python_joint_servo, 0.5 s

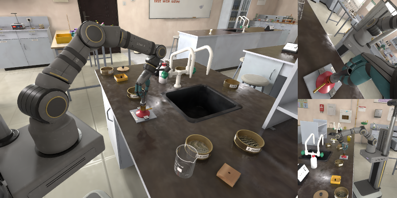R joints -13 47 -32 72 17 104 169, 448 -59 123, 0 0 -100, -99 15 0, 12, tips 12 26 104, 20 50 105, 5 51 105. Torso joints 570. Camera -61 -490 503, 68 52 -52, 62 -78 2
arm.servo_j([-0.222, 0.814, -0.560, 1.260, 0.304, 1.816, 2.946])
arm.gripper.move(0.012)
arm.move_thumb(0.012, 0.026, 0.104)
arm.move_index(0.020, 0.050, 0.105)
arm.move_middle(0.005, 0.051, 0.105)
torso.move(0.570)

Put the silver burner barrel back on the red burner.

arm.servo_j([-0.295, 0.770, -0.537, 1.320, 0.117, 1.739, 2.702])
arm.gripper.move(0.019)
arm.move_thumb(0.012, 0.022, 0.105)
arm.move_index(0.020, 0.053, 0.105)
arm.move_middle(0.005, 0.055, 0.105)
